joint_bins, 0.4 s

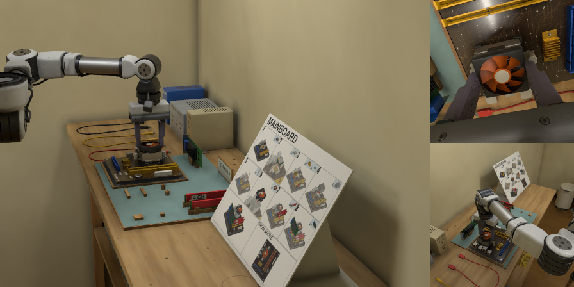R joints -83 99 86 112 81 90 61, 648 205 84, 0 1 -100, -100 0 0, 57. Torso joints 561. Camera 226 -1751 728, 29 91 -31, 95 -30 0

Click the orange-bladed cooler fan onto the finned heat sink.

128 126 131 129 131 126 127 108 128
